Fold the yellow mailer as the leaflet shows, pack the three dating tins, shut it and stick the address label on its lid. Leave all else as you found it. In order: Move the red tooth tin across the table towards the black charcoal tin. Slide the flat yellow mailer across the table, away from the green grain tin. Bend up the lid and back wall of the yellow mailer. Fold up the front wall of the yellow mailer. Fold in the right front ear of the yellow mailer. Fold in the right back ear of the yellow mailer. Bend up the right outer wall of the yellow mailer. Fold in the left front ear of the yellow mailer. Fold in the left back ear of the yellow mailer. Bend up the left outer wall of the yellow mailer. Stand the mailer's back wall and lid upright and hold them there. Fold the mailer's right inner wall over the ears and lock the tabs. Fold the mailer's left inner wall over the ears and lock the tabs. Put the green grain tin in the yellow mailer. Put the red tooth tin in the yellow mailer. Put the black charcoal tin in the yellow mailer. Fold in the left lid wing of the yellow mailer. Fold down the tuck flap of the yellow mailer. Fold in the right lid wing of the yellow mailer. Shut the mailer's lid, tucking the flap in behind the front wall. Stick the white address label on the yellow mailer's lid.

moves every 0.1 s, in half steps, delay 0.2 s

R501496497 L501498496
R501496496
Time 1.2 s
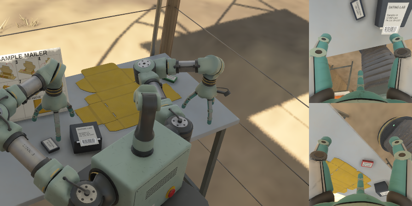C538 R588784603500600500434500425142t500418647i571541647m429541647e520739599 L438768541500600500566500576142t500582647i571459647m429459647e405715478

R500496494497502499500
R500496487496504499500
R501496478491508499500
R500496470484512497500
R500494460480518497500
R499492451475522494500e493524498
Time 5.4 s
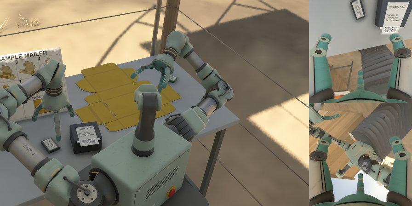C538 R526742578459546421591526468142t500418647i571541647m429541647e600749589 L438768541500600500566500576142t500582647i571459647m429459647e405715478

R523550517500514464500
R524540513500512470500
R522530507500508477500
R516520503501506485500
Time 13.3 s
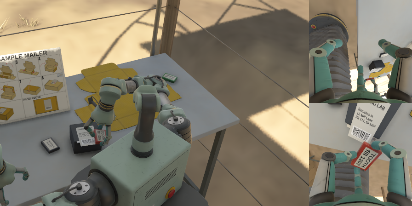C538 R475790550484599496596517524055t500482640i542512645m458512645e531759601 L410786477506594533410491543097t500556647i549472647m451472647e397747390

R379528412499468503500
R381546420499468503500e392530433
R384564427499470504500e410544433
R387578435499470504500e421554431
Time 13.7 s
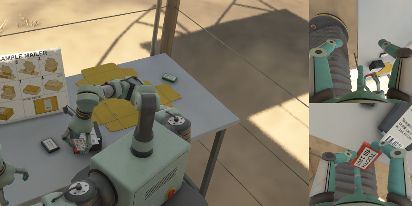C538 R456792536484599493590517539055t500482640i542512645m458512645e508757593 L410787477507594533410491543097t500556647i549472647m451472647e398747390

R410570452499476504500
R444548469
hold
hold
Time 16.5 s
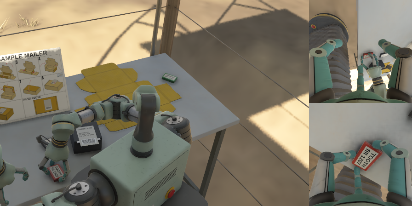C538 R437820526484598490582519554062t500478640i546513645m455514645e496773580 L410787477507594534410491543097t500556647i549472647m451472647e397747390

Ri495504500m505504500
Rt500495500i494500500m505501500
Rt500497500i496500500
Rt500494500i501502500m498502500
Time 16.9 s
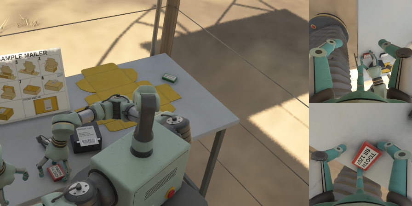C538 R437820526484598490582519554089t500452647i549526647m452525647e496773580 L410787477507594534410491543097t500556647i549472647m451472647e397747390

R499496498t500491500i506504500m494504500
R497488497m494504500
R497452497
R499410498
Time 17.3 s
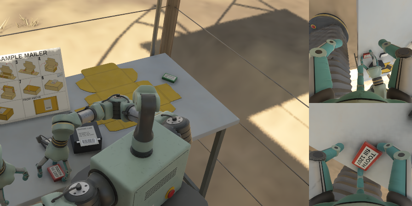C538 R437820526484598490582519554093t500445647i547527647m452527647e496773580 L410787477507594534410491543097t500556647i549472647m451472647e397747390

R509380501
R521368505e487416517
R531368508e494418517
R533374509
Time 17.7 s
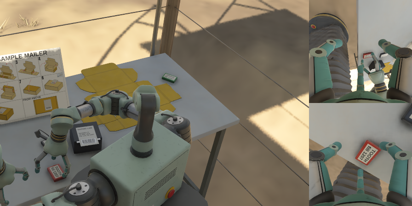C538 R437810525484598490582519554102t500441646i551529647m449529647e494766581 L410787477507594534410491543097t500556647i549472647m451472647e397747390

R526408507
R518444504
R509476501
hold
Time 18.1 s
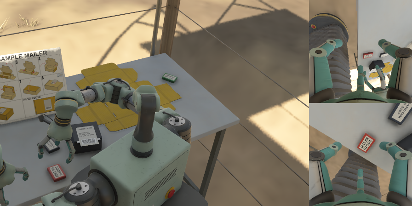C538 R441791526484598490582519554102t500441646i551529647m449529647e493754584 L410787477507594534410491543097t500556647i549472647m451472647e397747390

hold
hold
B500499499
B500494492
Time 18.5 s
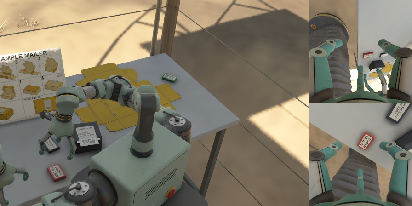C538 R441788527484598490582519554102t500441646i551529647m449529647e493752584 L410787477507594534410491543097t500556647i549472647m451472647e397747390

B500484479
B500471463
B499459449
B498450437
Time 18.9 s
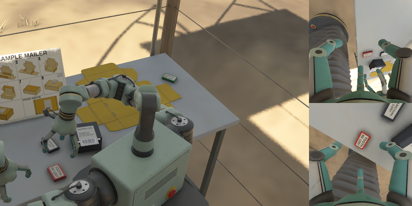C538 R446788532484598491584518551102t500441646i551529647m449529647e498752587 L413787483508594534412491546097t500556647i549472647m451472647e397747395

B498444429
B498442425
B497441425
B497444428
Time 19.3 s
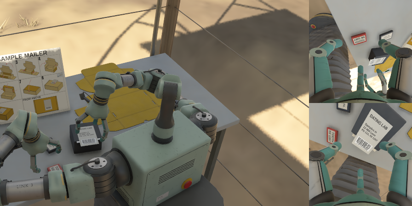C538 R475788561482598494592519534102t500441646i551529647m449529647e533752603 L434786520514594531422491562097t500556647i549472647m451472647e400747432

B497448434
B498456443
B499466456
B500478471
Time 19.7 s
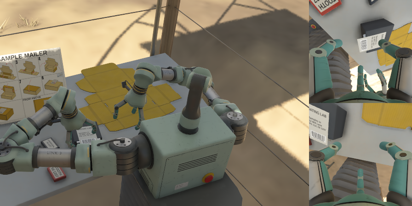C538 R512788584481598497597519515102t500441646i551529647m449529647e577752614 L463786552520594528436491576097t500556647i549472647m451472647e413747473

B500490487
hold
hold
hold
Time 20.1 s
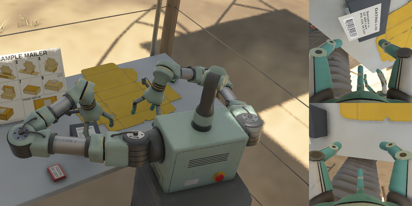C538 R526788590481598499598519508102t500441646i551529647m449529647e598752616 L475786562521594526442491581097t500556647i549472647m451472647e421747490

L507496502500500500500
hold
L506496500
hold
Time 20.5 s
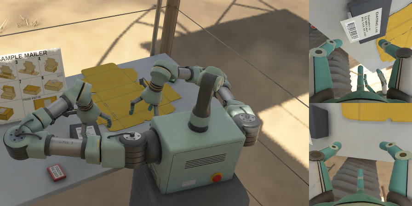C538 R524788590481598499598519508102t500441646i551529647m449529647e597752616 L474787561522594526441491580097t500556647i549472647m451472647e421747490

hold
hold
hold
hold
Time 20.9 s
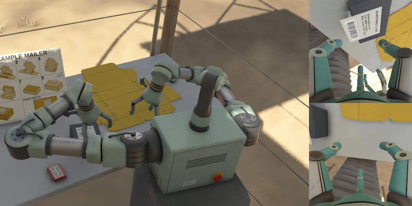C538 R525788590481598499598519508102t500441646i551529647m449529647e597752616 L474787561522594526441491580097t500556647i549472647m451472647e421747490

Rt500499500
Rt500493500i506504500m494504500
Rt500477497i521512497m480512497
Rt500464490i534520489m466520489
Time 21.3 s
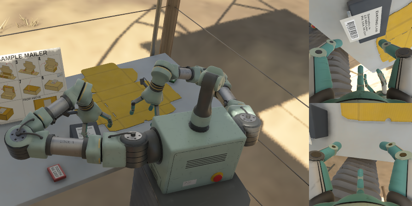C538 R525788590481598499598519508102t500441647i551529647m449529647e598752616 L474787561522594526441491580097t500556647i549472647m451472647e421747490

Rt500461483i536521483m464521483
Rt500473484i525515484m475515484
Rt500486490
hold
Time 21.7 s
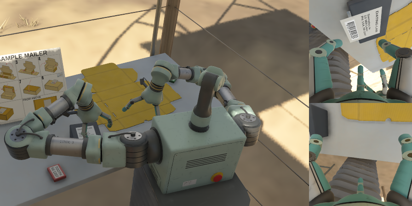C538 R525788590481598499598519508142t500401635i588551635m412551635e598752616 L474787561522594526441491580097t500556647i549472647m451472647e421747490

hold
Rt500499498
Lt500501500
Lt500508500i506496500m494496500
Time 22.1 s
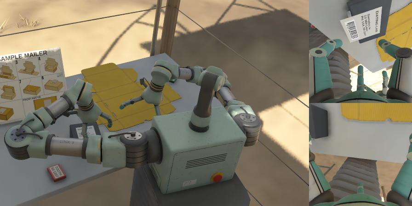C538 R525788590481598499598519508142t500391628i595555629m406555630e598752616 L474787561522594526441491580097t500556647i549472647m451472647e421747490

Lt500525497i522488497m479487497
Lt500540488i536479489m464479489
Lt500541482i538478483m462478483
Lt500527484i526485484m473485484
Lm487493490
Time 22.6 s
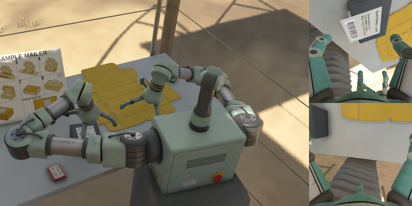C538 R525788590481598499598519508142t500391627i595555629m406555630e598752616 L474787561522594526441491580142t500589641i576456642m424456642e421747490

Lt500508493
hold
hold
R487510535503514501500 L501494497t500497502i497502502m503502502
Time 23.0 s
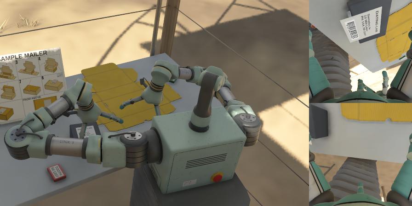C538 R525788590481598499598519508142t500391627i595555629m406555630e598752616 L474787561522594526441491580142t500608628i594445629m405445629e421747490

R473520572505528502500 L501492497t500491508i495503504m509505506
R460532606508542504500 L501488496t500490508i495503503m509505506
R457534620508546505500 L501488496i492505506m507504505
R456536625509548507500 L501486496t500494504i491505507m504502503
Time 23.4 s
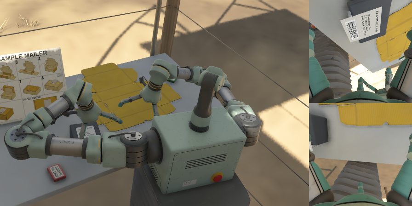C538 R522790596481598502598519501142t500391627i595555629m406555630e597752616 L474786561522594526441491580142t500603632i591448632m410448633e421747490

R458536624510548509500e485516495 L501486496t500492507m507504506
R458536624508550510500e479506495 L501486496t500496503i498501501m505503504
R461536625509550512500e475502494 L499486496t500495502i490505505m510506506
R461534627509550512500e472498493 L499486496t500496502i497502503m503502502
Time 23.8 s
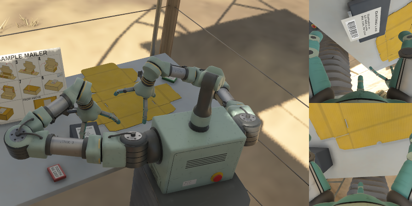C538 R515796615479597510595523477142t500391627i595555629m406555630e596754615 L473785561522594526441491580142t500594640i582453639m417452638e421746490

R462534629509550514500e467500491 L501488496t500490506i492505506m508505506
R464534628510550516500e455504489 Li493504505m507504505
R464534628511550517500e450502486 L503492497t500491504i490506504m509505504
R464534628509550518500e443510478 Lt500493502i491505502m510505502
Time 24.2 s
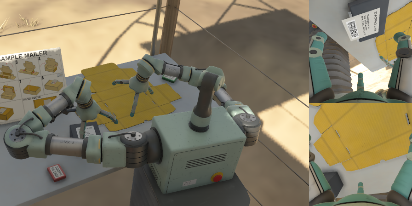C538 R509802635478595520584529454142t500391627i595555629m406555630e592754614 L473783560522594526441491580142t500586644i576456643m425457644e421745489

R466534628509550520500e431514474 Lt500494501i490506501m511506501
R466532623508550521500 Lt500495500i490506500m510506500
R470532617508546521500 Lt500495500i496502500m503502500
R477524589506536517500 Lt500491500i496502500m503502500
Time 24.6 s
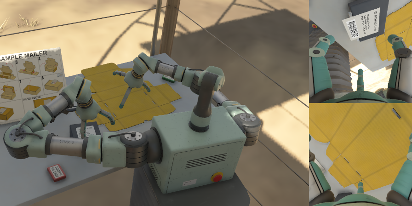C538 R503807655476592530566538436142t500391627i595555629m406555630e584755612 L473782560522594526441491580132t500577647i563464647m438464647e421745489

Lt500495501i491505501m508505501
Lt500503500i499500500m500500499
R502500506 Lt500498499i501500499m499500499
R504498501503502501500 Lt500497500i500501500m501500500
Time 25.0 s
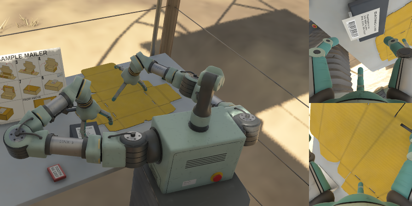C538 R499811669475590537550544426142t500391627i595555629m406555630e572756606 L473783560522594526441491580115t500569647i555468647m445468647e421745489

L502498499t500486501i484510501m517510501
Lt500498500i501499500m499500500
R503496497 Lt500501499m495497499
hold
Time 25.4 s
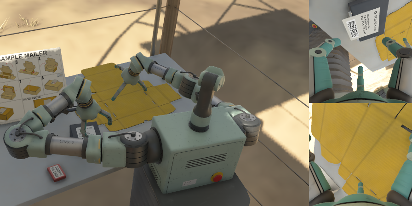C538 R499811670475589538549546426142t500391627i595555629m406555630e572757606 L473782560522594526441491580101t500563648i549472648m451472648e421745489

hold
L504496499
R504496494 L506496500
hold
hold
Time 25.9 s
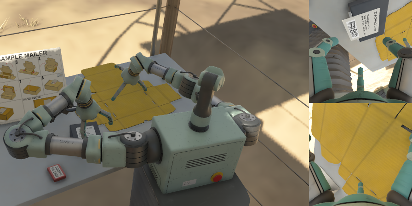C538 R499811670475589538549546426142t500391627i595555629m406555630e572757606 L473783560522594526441491580116t500566647i557467647m443467646e421745489

R505496496
hold
hold
R506520498
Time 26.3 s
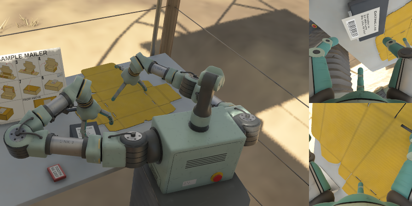C538 R499811669475589538549546426142t500391627i595555629m406555630e572757606 L473782560522594526441491580116t500566647i557467647m443467646e421745490

R506542500
R506554498
R504548499
R505530496
R508516497
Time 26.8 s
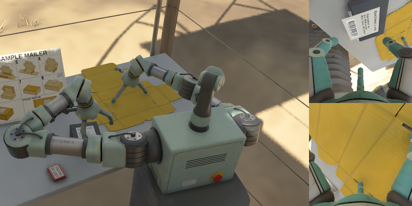C538 R499816670475589538549546426142t500391627i595555629m406555630e571759605 L473782560522594526441491580116t500566647i557467647m443467646e421745490

R519510495500502500500m499501499e515504507
R536510493m498502498
R561508493
R586508490
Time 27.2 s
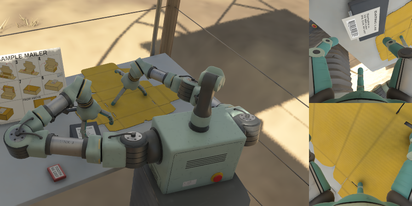C538 R500819669475589538549545426142t500391627i595554629m405553630e571761605 L473782560522594526441491580116t500566647i557467647m443467646e421745490

R603506484i500503499m501502500
R610506475i500504498
R604506453m503502501
R592506432
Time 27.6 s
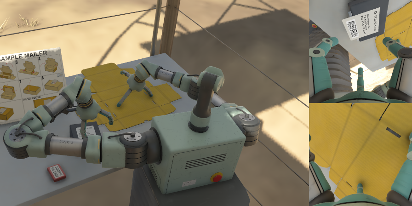C538 R509819668476589538549545425142t500391627i596553629m402555627e585762611 L473782560522594526441491580116t500566647i557467647m443467646e421745490

R581506413i501504498m503502501
R576508404
R571508402i500504498m502504500
R568508405
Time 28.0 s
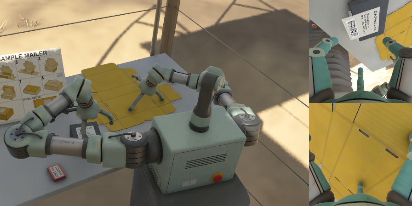C538 R523819661475589538549546425142t500391627i596554629m404554629e604763615 L473782560522594526441491580116t500566647i557467647m443467646e421745490

R558506415
R549508431i499503500
R534508453
hold
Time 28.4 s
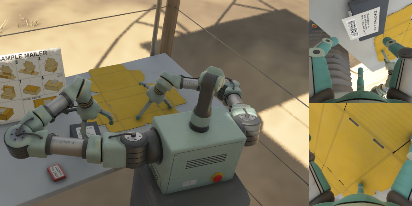C538 R532819647475589538549546426142t500391627i596555628m404556628e617763615 L473782560522594526441491580116t500566647i557467647m443467646e421745490

Rm503502501
R507506491i498502500
hold
Ri497501501m503502501
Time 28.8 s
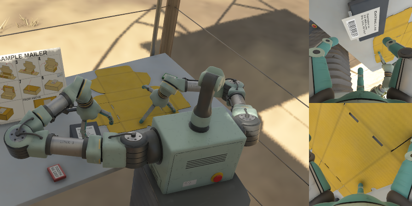C538 R536819642475589538549545425142t500391627i597556627m404556628e621763615 L473782560522594526441491580116t500566647i557467647m443467646e421745490

hold
R505502496m502502501 L504498505t500495500i496502500m504502500
R503486497i497501501 L507500538503510503500
R504466505501502502500t500504503i494498504m506498504 L513502576508518504500t500493500i496503500m505503500
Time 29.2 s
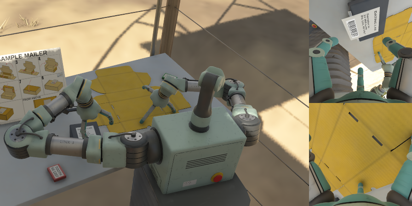C538 R536819641475589537549545425142t500391627i596555628m405555629e621763615 L473782560522594526441491580116t500566647i557467647m443467646e421745490

R504452541500512511500t500505504i495497504m505497504 L518504606511526507500t500497500i496503500m505503500
R506444585498526518500t500508507i496496503m507494505 L519506623514530508500t500495500i492504500m508505500
R509448618494536525500i496496503m503496502 L521506627514532508500t500492500i491505500m505503500
R512450632491542529500t500508507i493495506m506495505 L519506629514532508500t500492500m507504500
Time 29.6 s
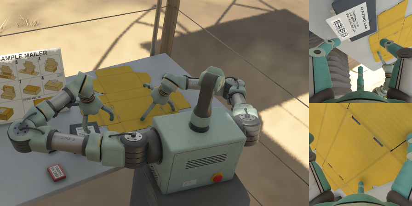C538 R536815644475589538546546424142t500395631i591553632m410554632e621762615 L475783571523593527449487585103t500559647i552470647m449470646e422747498

R515454635491544529500i496497503m504497503 L519506629515530507500t500493500i496503500
R517456634491544529500t500509506i493496506m507496506 L518508630516530509500t500494500i493504500m508504500
R518458632492544531500 L514508631516530509500t500494500i496502500m505503500
R521462627490544531500t500509506i492496506m507496506 L508512631516532509500i496502500m504503500
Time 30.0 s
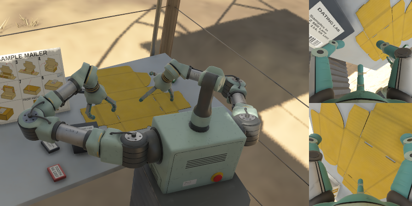C538 R537808664471587540522547414142t500404638i584548637m416548637e621761615 L477785591524592530465480591085t500550647i544475647m456475646e425749515

R526474623490542531500t500505503m506497504 L499524630514532510500t500495500i496502500m504503500
R530492617489540529500t500505502i491495505m509495505 L489540627514530510500t500495500i496503500m504502500
R532518599491536527500t500501500i497498502m504498502 L481554624515530512500i495503500m505502500
R532540576493530522500t500508502i492495503m509495503 L476564622516528509500t500487497i484509496m516509496
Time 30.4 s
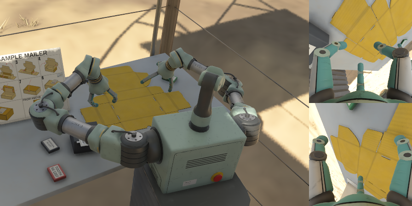C538 R540803684466584542494543410142t500413644i577544643m423544643e617760616 L478787612526591533481472594072t500544647i539478647m462478646e431749530

R526542542495520515500i491495502m508495502 L472564623516528509500t500499500i499500500m501500500
R521530516t500508502m509495502 L472562621514526510500t500503501
R516516498t500505501i489494501m511494501 L475568611514526510500m493496502
R516508492t500507500i489494500m511494500 L479576593514526510500
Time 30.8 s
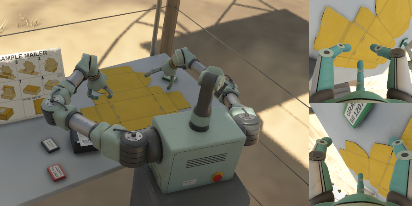C538 R544808696464582544476537410140t500421646i567539646m433539646e611763615 L475797631527590535498464593056t500537646i531482646m470482645e439753541

R513506489t500509500i490494500m510494500 L486586561
R512506487t500509500i490494500m505497500 L492586531508510505500m499500500
R512506487t500508500i496497500m504497500 L497566510
R512506487500502500500t500507500i496497500m504498500
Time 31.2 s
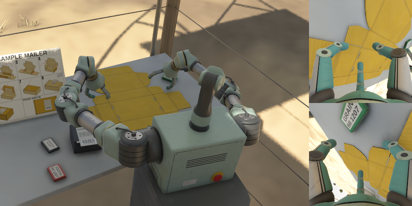C538 R546810695463582544475537411115t500431647i555532647m445532647e614765615 L472809646528589537511459590066t500541647i535479647m465479647e449757552

Rt500508500i497498500m504498500
Ri498499500m501499500
Rt500505501i488493500m512493500 L501498497500500500500
Rt500499500i499500500m503499500
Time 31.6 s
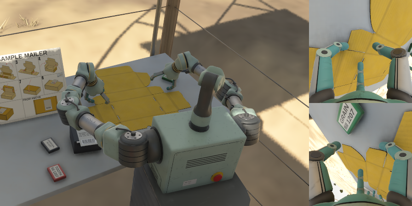C538 R548811694464582544474537411101t500441647i550528647m449529647e616766614 L471815646527588538512457590066t500541647i535479647m464480647e451762553

Rt500499500i498499500m502499500
Rt500501499i504503500m497502500
hold
Rm498501500
hold
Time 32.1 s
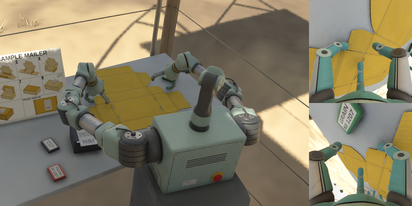C538 R548812694464582544474537411094t500443647i547527647m453527647e617766614 L471816646527588538512458590066t500541647i535479647m464480647e451762553

R499498496 L501496496
hold
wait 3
R501510496 L502510495
R501520491 L504520492
